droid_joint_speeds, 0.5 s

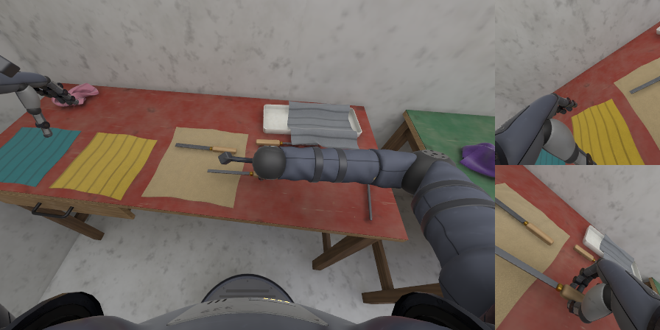R joints 64 27 -88 115 28 -95 94, 476 -46 874, 0 0 -100, 99 -14 0, 17, tips 15 29 124, 24 59 126, 6 61 125, -10 42 56, -22 42 51. L joints 64 85 -51 104 79 -69 21, 510 463 1078, 0 0 -100, -100 -2 0, 96, tips 15 12 123, 21 -106 124, 4 -106 125, -13 -107 122, -28 -104 102. Torso joints 704. Base. Head 0 54. Camera 123 0 1407, 58 0 -81, 0 -100 0

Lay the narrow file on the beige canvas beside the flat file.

[0.09, -0.60, 0.06, -0.81, 0.06, 0.13, -0.13, 0.98, 0.002, 0.000, -0.001, 0.000, 0.000, 0.000, 0.000, 0.000, 0.000, -0.001, 0.002, -0.002, 0.000, 0.000, 0.000, 0.00, 0.00, 0.00, 0.00, 0.00, 0.00, 0.00, 0.00, 0.000, 0.000, 0.000, 0.000, 0.000, 0.000, 0.000, 0.000, 0.000, 0.000, 0.000, 0.000, 0.000, 0.000, 0.000, 0.000, 0.000, 0.000, 0.000, 0.00, 0.00]
